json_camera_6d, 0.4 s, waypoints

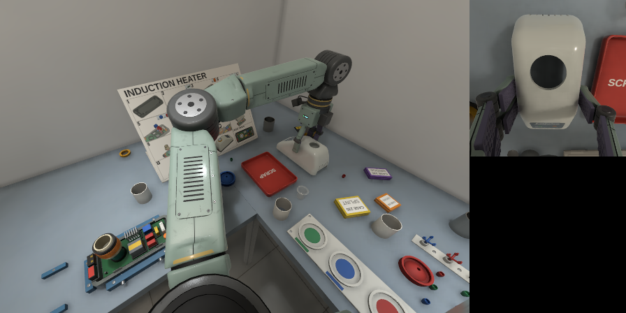R 241 -44 611, 0 73 68, -82 39 -41, 71. Base. Camera 465, 0 -73 -68
{"arm": {"position": [0.241, -0.044, 0.611], "rotation": [0.567, 0.563, -0.602, -0.824, 0.390, -0.412], "gripper": 0.071}, "base": [0.000, 0.000, 0.000]}

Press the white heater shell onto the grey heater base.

{"arm": {"position": [0.216, -0.084, 0.550], "rotation": [0.480, 0.603, -0.638, -0.877, 0.326, -0.352], "gripper": 0.063}, "base": [0.000, 0.000, 0.000]}
